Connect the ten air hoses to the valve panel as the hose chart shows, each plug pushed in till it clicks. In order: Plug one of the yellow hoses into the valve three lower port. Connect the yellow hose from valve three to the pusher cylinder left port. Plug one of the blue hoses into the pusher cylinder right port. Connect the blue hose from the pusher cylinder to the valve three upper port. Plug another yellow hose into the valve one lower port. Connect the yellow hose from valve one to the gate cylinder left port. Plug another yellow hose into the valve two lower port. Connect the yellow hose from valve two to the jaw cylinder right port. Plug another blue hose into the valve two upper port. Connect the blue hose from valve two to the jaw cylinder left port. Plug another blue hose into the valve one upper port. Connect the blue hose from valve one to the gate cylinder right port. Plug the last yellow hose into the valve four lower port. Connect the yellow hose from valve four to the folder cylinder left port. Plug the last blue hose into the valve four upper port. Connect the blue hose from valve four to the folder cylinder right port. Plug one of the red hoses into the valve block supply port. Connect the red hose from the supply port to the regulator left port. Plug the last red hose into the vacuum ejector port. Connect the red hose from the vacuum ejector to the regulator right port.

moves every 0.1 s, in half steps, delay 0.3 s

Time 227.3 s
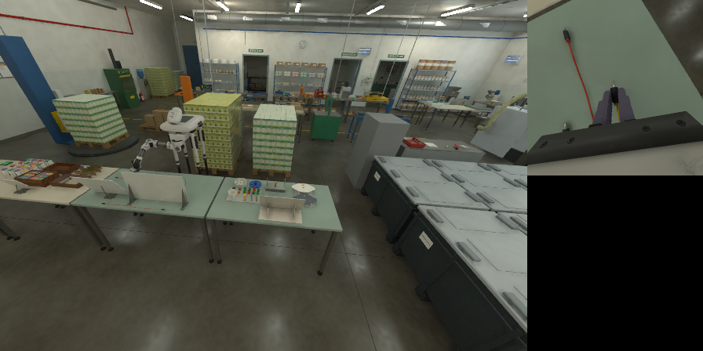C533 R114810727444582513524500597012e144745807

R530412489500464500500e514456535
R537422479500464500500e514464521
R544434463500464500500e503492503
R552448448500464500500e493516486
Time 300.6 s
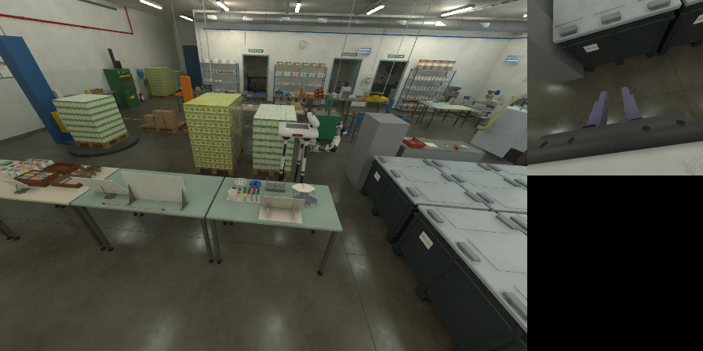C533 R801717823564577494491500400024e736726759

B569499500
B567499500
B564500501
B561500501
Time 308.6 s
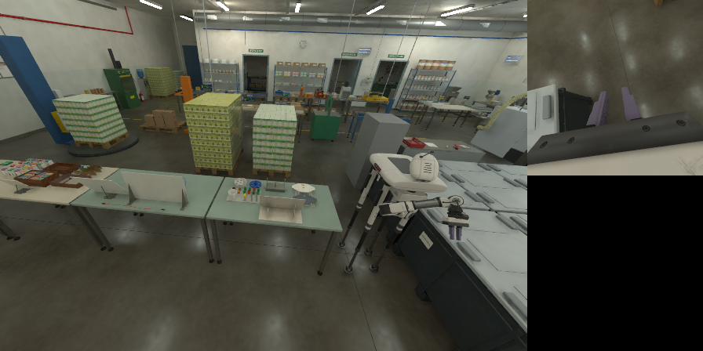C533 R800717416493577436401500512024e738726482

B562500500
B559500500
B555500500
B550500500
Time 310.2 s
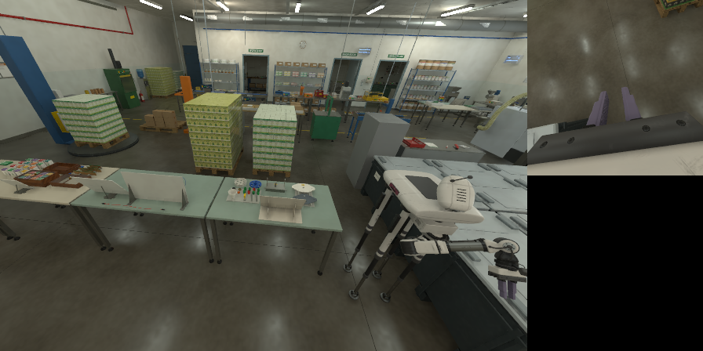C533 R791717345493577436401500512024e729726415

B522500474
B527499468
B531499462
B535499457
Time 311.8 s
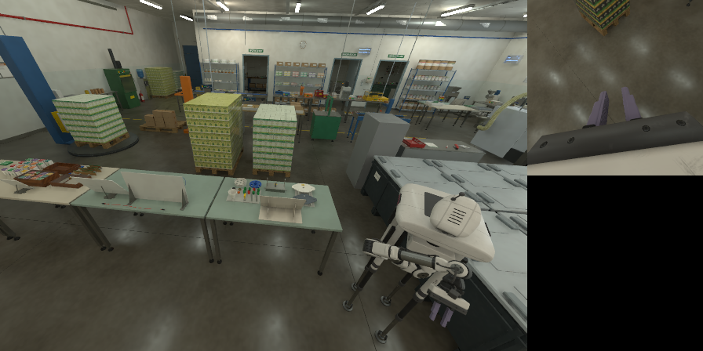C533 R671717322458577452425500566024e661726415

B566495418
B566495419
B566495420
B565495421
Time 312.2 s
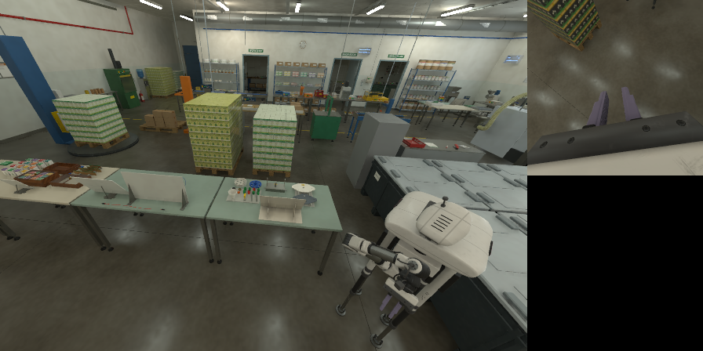C533 R627717332448577462441500581024e634726427

B563496422
B561496425
B559496428
B557496431
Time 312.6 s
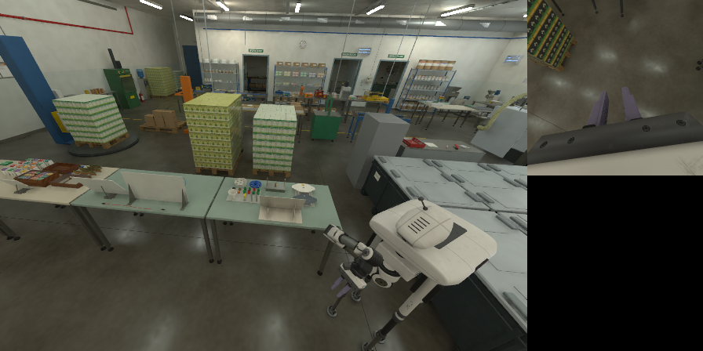C533 R577717358440577478466500594024e613726445

B554497434
B550497438
B546498442
B543498447
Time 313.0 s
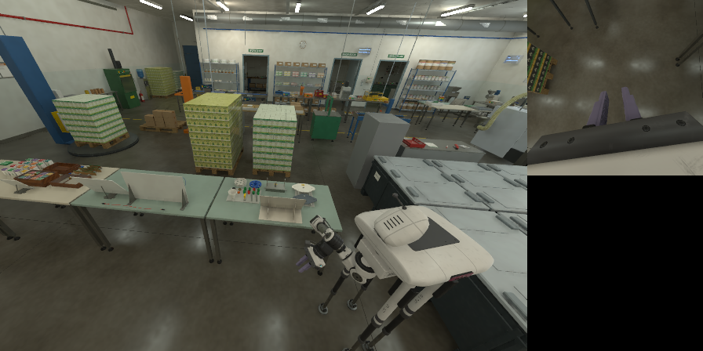C533 R548717383437577489484500599024e597726464

B539498453
B534499458
B530499464
B525499469
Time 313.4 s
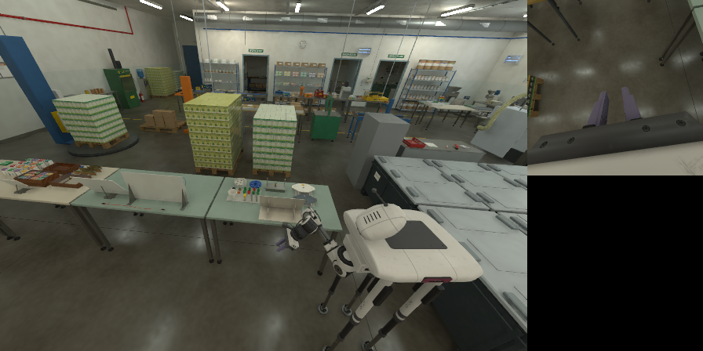C533 R526717410436577500501500600024e589726481

B520500475
B515500482
B510500488
hold
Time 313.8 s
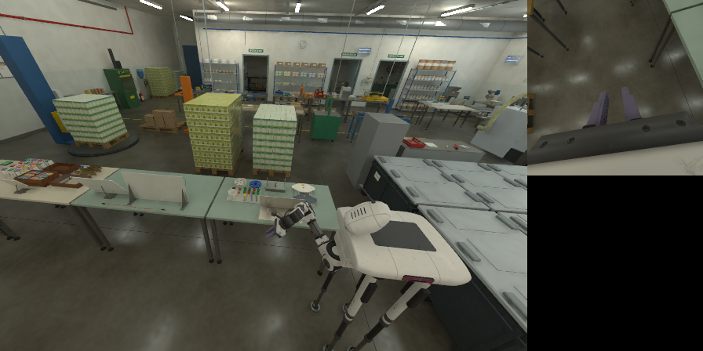C533 R515717429436577507512500599024e585726491

B502500499
B504500500
B509500500
B514500500
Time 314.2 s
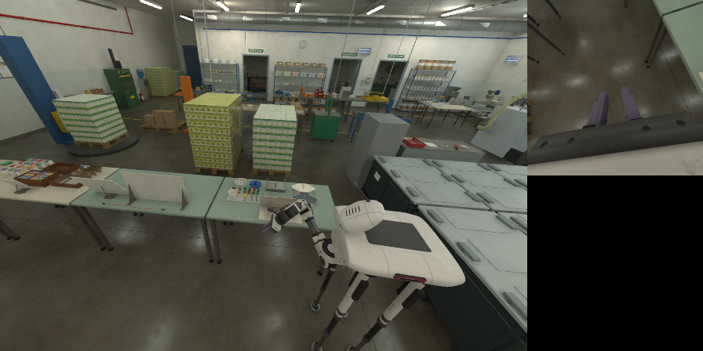C533 R512717434437577509515500599024e584726494

B518500500
B521501500
B525501500
B529501500
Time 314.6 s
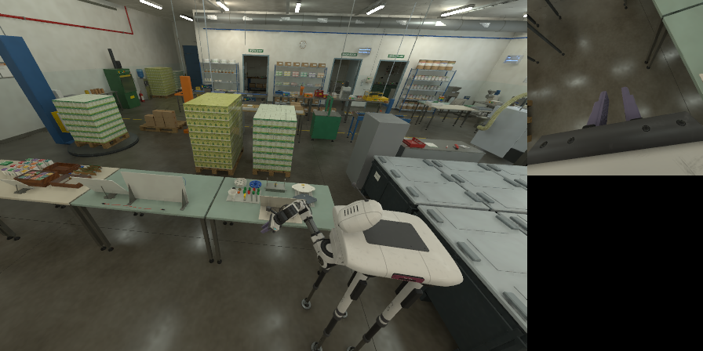C533 R508717435437577509515500599024e579726495

B533500500
B537500500
B540501500
B543501500
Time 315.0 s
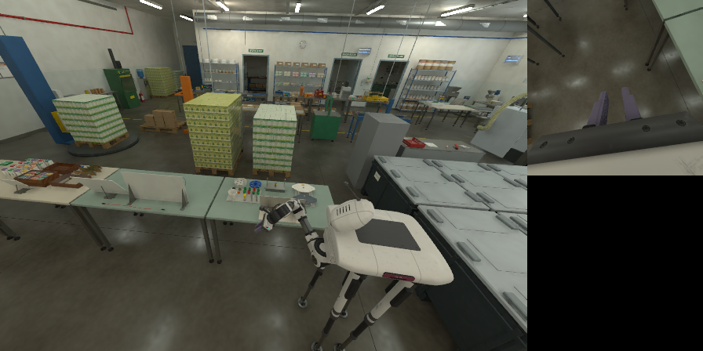C533 R496717436437577509515500599024e566726496

B547501500
B550501500
B553501500
B556501500
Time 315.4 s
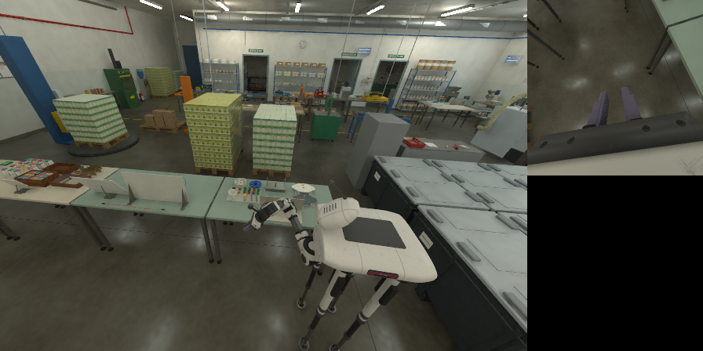C533 R476717439437577509515500599024e548726499

B559501501
B561501501
B564501500
B566501500
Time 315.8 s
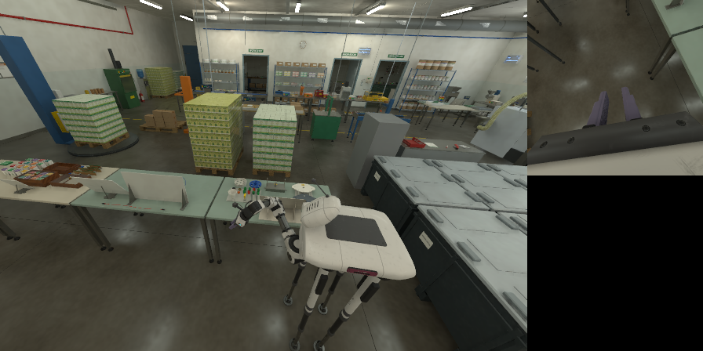C533 R451717442437577509515500599024e523726502

B568501500
B569501500
B570501500
B572501501
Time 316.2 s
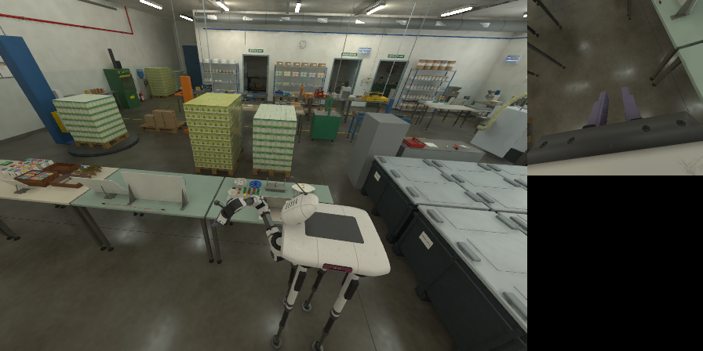C533 R427717445437577509515500599024e495726506

B573501501
B574501500
B575501500
B575502500
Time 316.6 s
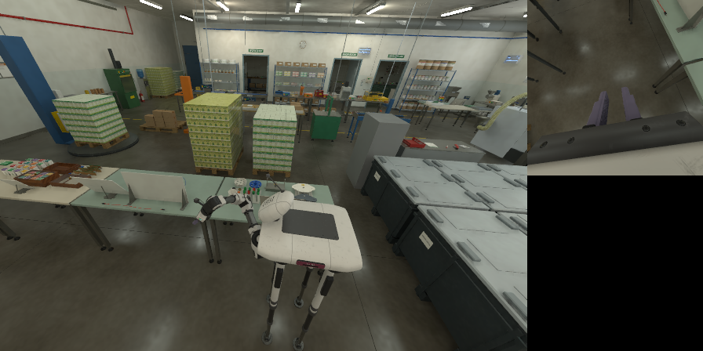C533 R396717449437577509514500599024e463726510

B575502500
B575501500
B575501501
B575501501
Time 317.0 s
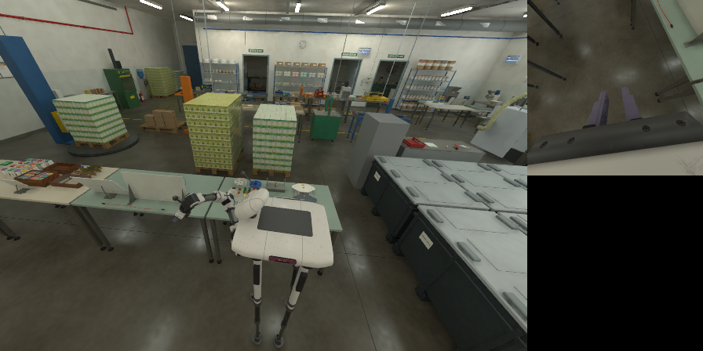C533 R359717454437577509514500599024e431726514

B574501500
B572501500
B571502500
B570502500
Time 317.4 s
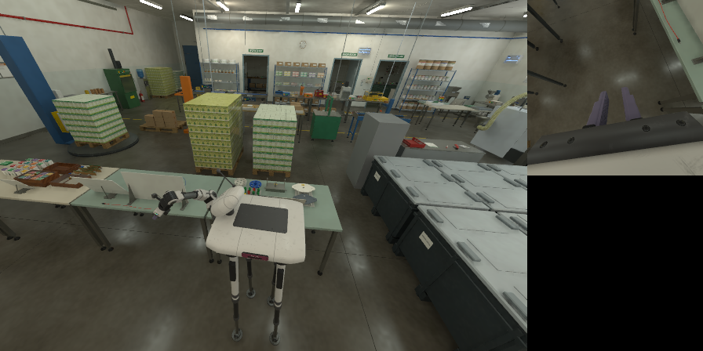C533 R330717458437577509514500599024e398726518

B569501500
B567501501
B564501501
B562501500
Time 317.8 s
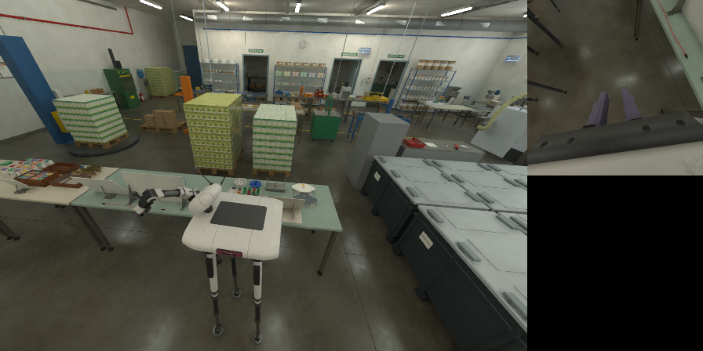C533 R299717462437577509514500599024e367726522

B559501500
B557501500
B554501500
B551501500
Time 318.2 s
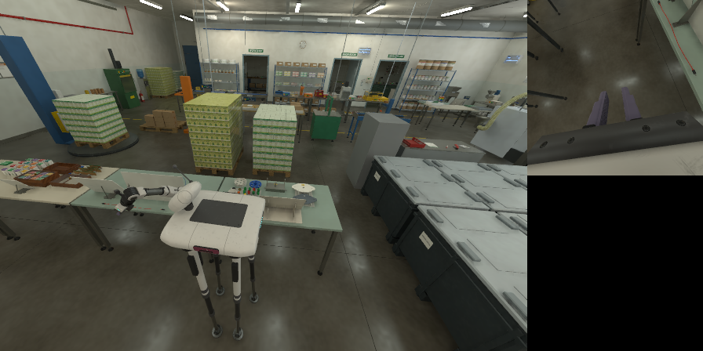C533 R271717465437577509514500599024e340726525

B548501500
B545500500
B542500500
B538501501
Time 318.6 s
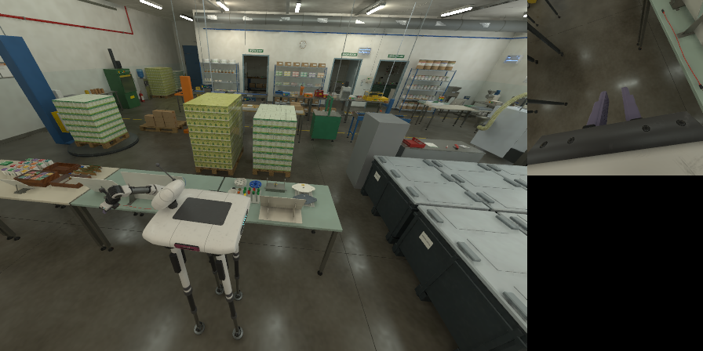C533 R248717468437577509514500599024e317726528

B534501501
B530501500
B526500500
B523500500
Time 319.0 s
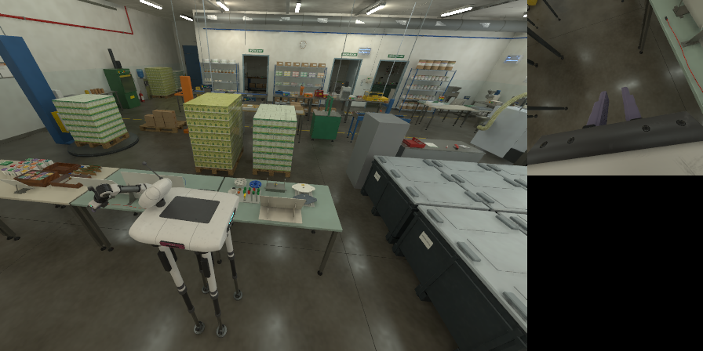C533 R230717470437577509514500599024e300726530

B519500500
B515500500
B510500500
B506500500
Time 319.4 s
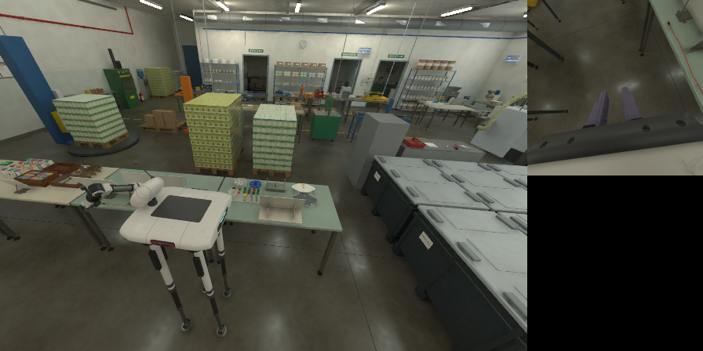C533 R219717472437577509514500599024e290726532

hold
hold
hold
B501501499
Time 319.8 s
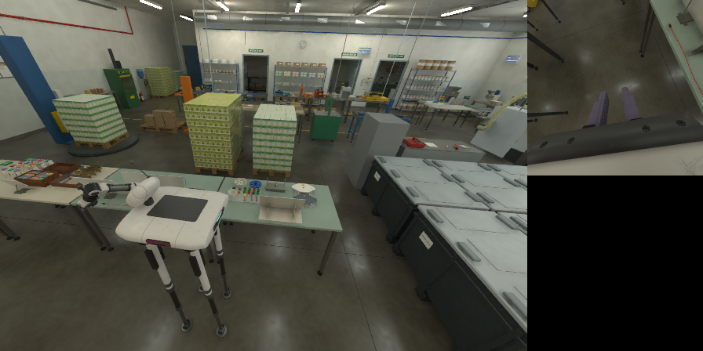C533 R215717472437577509514500599024e287726532

B502503496
B504506491
B506509487
B509512483
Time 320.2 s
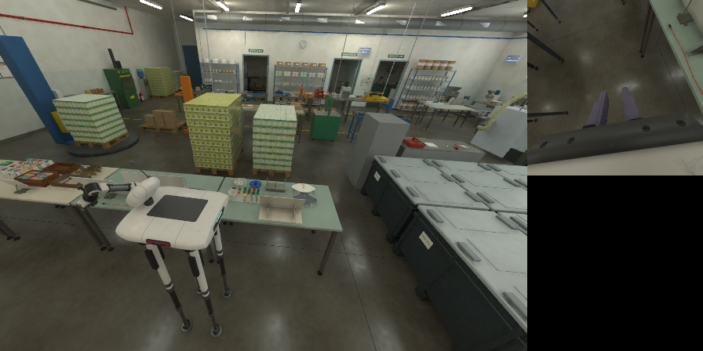C533 R215717473437577509514500599024e287726532

B510515479
B512517474
B514520471
B516522467
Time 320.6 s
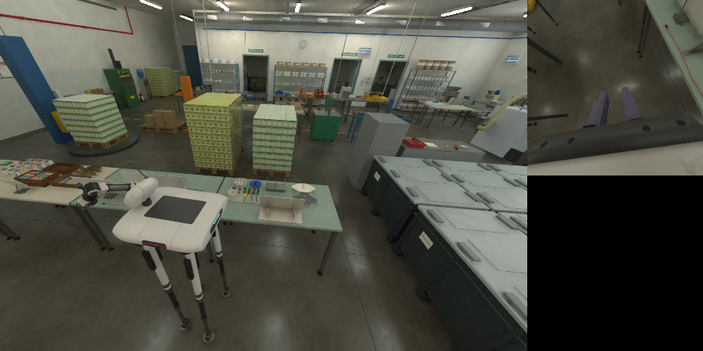C533 R213717476437577512519500598024e287726532

B517525463
B519527460
B521530457
B523532453
